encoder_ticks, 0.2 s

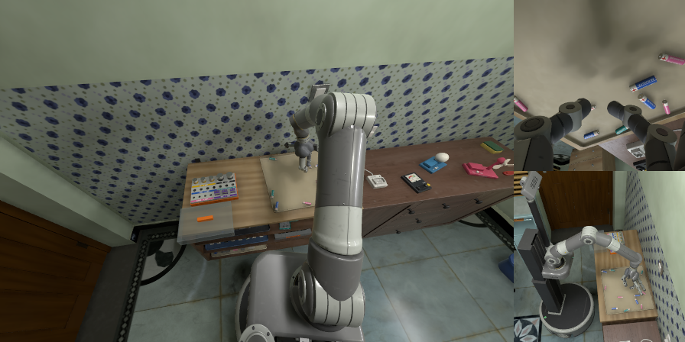R joints 1 43 4 88 -42 68 22, 643 -68 936, -11 -30 -95, 91 -42 2, 22, tips 0 -24 176, 30 122 159, 0 21 178, -30 125 157. Torso joints 789. Base. Camera 16 162 1652, 62 4 -78, 7 -100 0
2062,2541,2089,3052,1572,2823,2294,22,0,-24,176,30,122,159,0,21,178,-30,125,157,789,0,0,2048

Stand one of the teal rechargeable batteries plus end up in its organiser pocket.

2062,2521,2104,3089,1557,2774,2248,22,0,-24,176,30,125,156,0,21,178,-30,125,157,789,0,0,2048
